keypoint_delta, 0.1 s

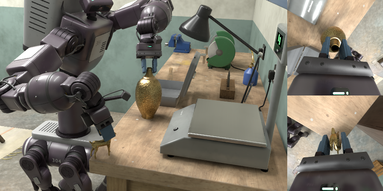R -105 456 896, 32 94 16, 47 -1 -88, 34. L 33 331 1204, 7 90 -43, -99 0 -15, 29. Camera 1416, 1 34 94, 100 -3 0

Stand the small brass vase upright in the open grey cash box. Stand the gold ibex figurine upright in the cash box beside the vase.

R500499500516500470484501530 L500500500529500504472500495
